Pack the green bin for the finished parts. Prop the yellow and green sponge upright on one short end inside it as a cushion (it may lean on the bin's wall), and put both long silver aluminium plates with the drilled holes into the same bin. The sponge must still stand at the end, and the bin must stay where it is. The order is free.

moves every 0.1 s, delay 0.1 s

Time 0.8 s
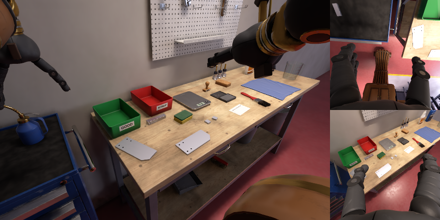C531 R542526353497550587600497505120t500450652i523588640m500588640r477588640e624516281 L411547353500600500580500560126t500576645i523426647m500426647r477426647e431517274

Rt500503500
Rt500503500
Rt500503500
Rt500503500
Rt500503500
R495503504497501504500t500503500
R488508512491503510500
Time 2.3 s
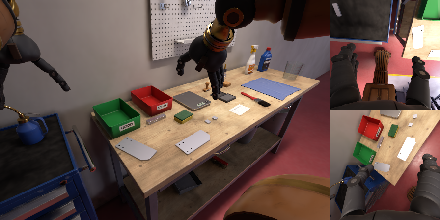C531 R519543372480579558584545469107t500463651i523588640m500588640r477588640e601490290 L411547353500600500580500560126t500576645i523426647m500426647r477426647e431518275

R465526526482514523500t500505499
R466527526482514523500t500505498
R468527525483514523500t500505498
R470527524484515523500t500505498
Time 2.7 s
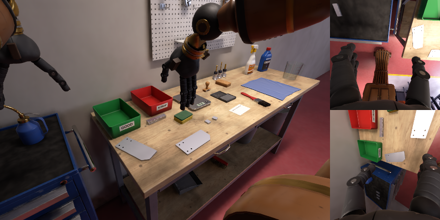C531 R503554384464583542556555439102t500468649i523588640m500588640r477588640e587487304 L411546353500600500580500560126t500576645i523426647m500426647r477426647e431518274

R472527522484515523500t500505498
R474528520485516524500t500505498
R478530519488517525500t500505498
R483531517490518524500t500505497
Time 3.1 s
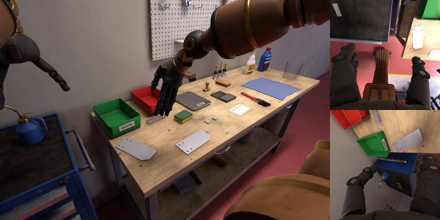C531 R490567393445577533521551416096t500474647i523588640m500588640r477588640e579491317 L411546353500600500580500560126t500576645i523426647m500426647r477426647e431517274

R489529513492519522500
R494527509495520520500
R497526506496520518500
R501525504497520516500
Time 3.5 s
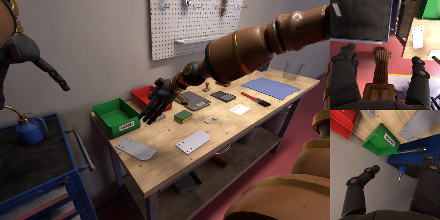C531 R484579400433561542480540411092t500479644i523588640m500588640r477588640e579500327 L411546352500600500580500560126t500576645i523426647m500426647r477426647e431518274

R507525502496523515500t500499500
R513527501493527514500
R520525499490529511500
R525522498488529508500
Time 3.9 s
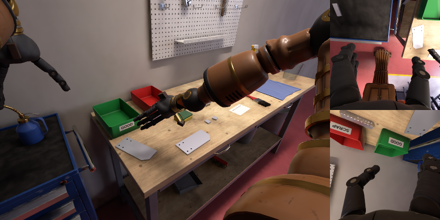C531 R487590402438550561442524422092t500478644i523588640m500588640r477588640e580507332 L411546352500600500580500560126t500576645i523426647m500426647r477426647e431518274

R528519496486528506500
R529517496483528504500
R530515496481528504500
R529514496481527504500
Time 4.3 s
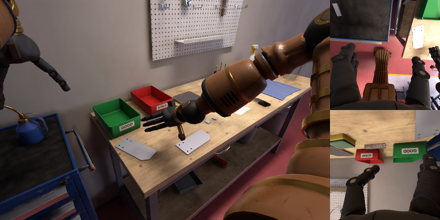C531 R499600401462559571413503451092t500478644i523588640m500588640r477588640e578507333 L411546352500600500580500560126t500576645i523426647m500426647r477426647e431518275

R529514496481527503500
R529513497481527503500
R528513497480527503500
R528513497480527503500
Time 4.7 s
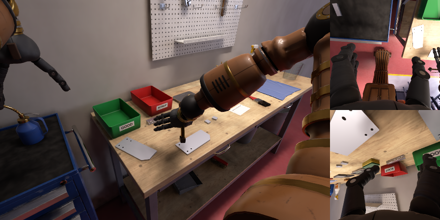C531 R513607399486577562401489491092t500478644i523588640m500588640r477588640e578505332 L411546352500600500580500560126t500576645i523426647m500426647r477426647e431518274

R527513497480527503500
R527514497480527503500
R526514497479526503500
R525514496479525503500
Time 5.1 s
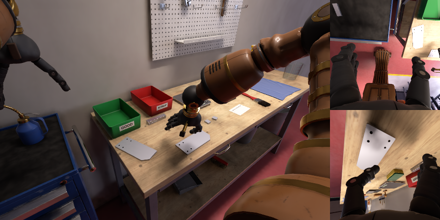C531 R526613398503592539407488534092t500478644i523588640m500588640r477588640e577506333 L411546353500600500580500560126t500576645i523426647m500426647r477426647e431518274

R523514496480524503500
R521513497482522502500
R518511498485518502500
R514509498488515502500
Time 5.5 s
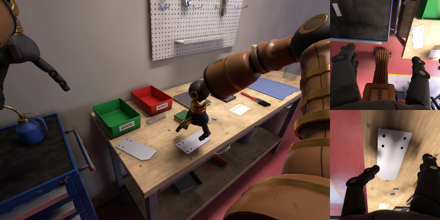C531 R536620396507599508426500567092t500478644i523588640m500588640r477588640e576512337 L411546353500600500580500560126t500576645i523426647m500426647r477426647e431518274

R509505498492510502500
R504502499496504501500
R501500500499501500500
hold
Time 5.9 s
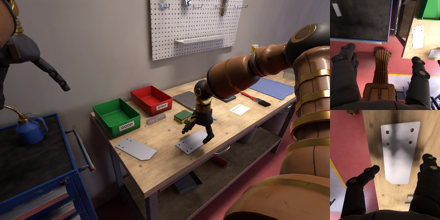C531 R540623395504600494436508577092t500478644i523588640m500588640r477588640e576515339 L411546352500600500580500560126t500576645i523426647m500426647r477426647e431518274

hold
R501505500
R502514500
R502517499
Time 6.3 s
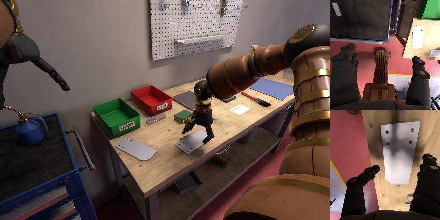C531 R540623395505600494437508577092t500478644i523588640m500588640r477588640e576516340 L411546353500600500580500560126t500576645i523426647m500426647r477426647e431518274

R501515500 L500500500
R500509500
hold
hold
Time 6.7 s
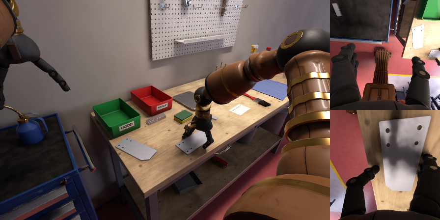C531 R541630395505600494437508577092t500478644i523588640m500588640r477588640e574518342 L411547352500600500580500560126t500576645i523426647m500426647r477426647e431518274

hold
Rt500501501
Rt500515498i500491505m500491505r500491505
Rt500521493
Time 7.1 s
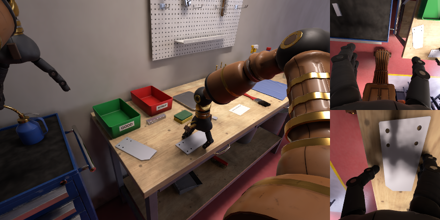C531 R541630395505600494437508577091t500478645i523588640m500588640r477588640e574518342 L411546353500600500580500560126t500576645i523426647m500426647r477426647e431518274

R500500499t500521491i500491504m500491504r500491504
Rt500520490i500492504m500492504r500492504
Rt500520487i500491504m500491504r500491504
Rt500521484i500488505m500488505r500488505
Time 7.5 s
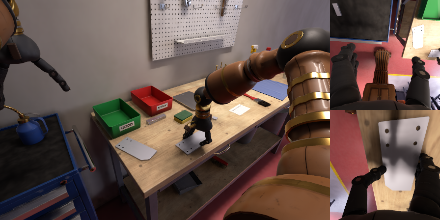C531 R540629395505600495437507577069t500495640i523582643m500582643r477582643e574518342 L411546353500600500580500560126t500576645i523426647m500426647r477426647e431518275

Rt500521483
hold
hold
R500491500
R501480499500501500500
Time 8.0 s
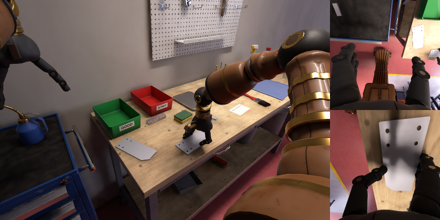C531 R541629395504600495437507577068t500496639i523582643m500582643r477582643e575518342 L411546353500600500580500560126t500576645i523426647m500426647r477426647e431518275

R506470495501507501500
R512467489503513503500
R514475487504516504500
R514486487503516505500
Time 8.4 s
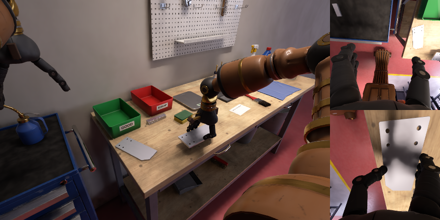C531 R544618392501600497447503585068t500496639i523582643m500582643r477582643e587518335 L411547352500600500580500560126t500576645i523426647m500426647r477426647e431518274

R511493490502515505500
R505496495502513504500
R501497497501511502500
R501497497501510502500
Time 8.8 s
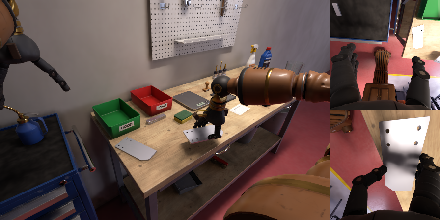C531 R547615389494600501466497594068t500496639i523582643m500582643r477582643e607535327 L411546352500600500580500560126t500576645i523426647m500426647r477426647e431517274

R500497498502510503500e516563493
R497499501502510504500e507576497 Le500499499
R494500504501511503500
R491499505501512503500
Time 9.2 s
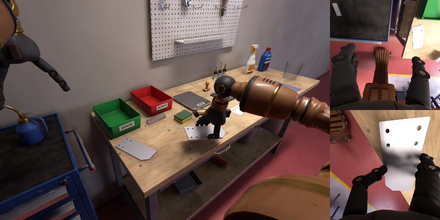C531 R546614389490599504482494598068t500496639i523582643m500582643r477582643e612559325 L411546352500600500580500560126t500576645i523426647m500426647r477426647e431518274

R488498508501512503500
R484497511501512503500
R481497513500512504500
R479497516501513504500
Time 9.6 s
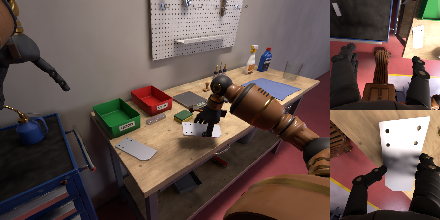C531 R541614394486599507501493600068t500496639i523582643m500582643r477582643e606580328 L411546353500600500580500560126t500576645i523426647m500426647r477426647e431518275

R470496523502516506500
R460494528502518508500
R452493531502518509500
R448493532503517509500
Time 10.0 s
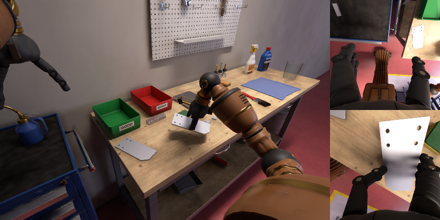C531 R526612404478597512526494596068t500496639i523582643m500582643r477582643e585597335 L411546353500600500580500560126t500576645i523426647m500426647r477426647e431518274

R445493530503515508500
R444492526502514506500
R442489522500512505500
R440486520500511504500
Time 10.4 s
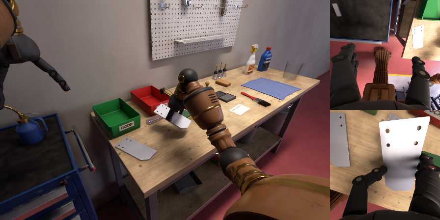C531 R502610417471594518547497588068t500496639i523582643m500582643r477582643e555603342 L411546352500600500580500560126t500576645i523426647m500426647r477426647e431518274

R440483517500510503500
R441481515500509503500
R442481513501508503500
R441481512501508504500
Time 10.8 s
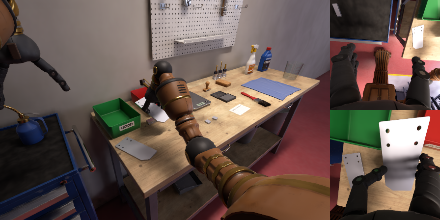C531 R477603424470593520559502580068t500496639i523582643m500582643r477582643e528595345 L411547352500600500580500560126t500576645i523426647m500426647r477426647e431518274

R441481512501508504500
R442482511502509504500
R446487509502508505500
R451491507502507505500
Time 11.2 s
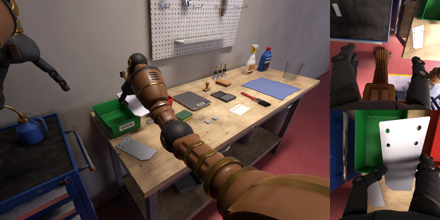C531 R451596429467591524569506573068t500496639i523582643m500582643r477582643e509578345 L411547353500600500580500560126t500576645i523426647m500426647r477426647e431518274

R460495505502507505500
R469499504502506505500
R482501503502504504500
hold
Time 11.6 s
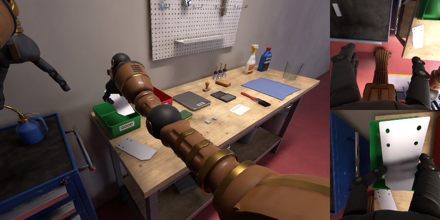C531 R435596431463589528574510566068t500496639i523582643m500582643r477582643e500564343 L411547353500600500580500560126t500576645i523426647m500426647r477426647e431518274

R500499501
hold
hold
hold
